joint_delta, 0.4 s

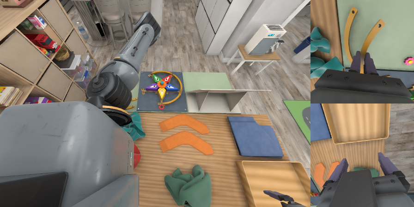R joints 41 -13 9 79 -36 -115 34, 628 -158 221, 14 2 -99, -2 -100 -2, 94. L joints 103 64 121 131 51 -22 73, -49 478 61, 0 0 -100, 20 98 0, 15. Torso joints 543. Base. Head 86 63. Camera 164 63 776, 3 45 -89, 100 -7 0

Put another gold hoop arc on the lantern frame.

R501500501499500500500500 L538320548535429501541485 B500500500
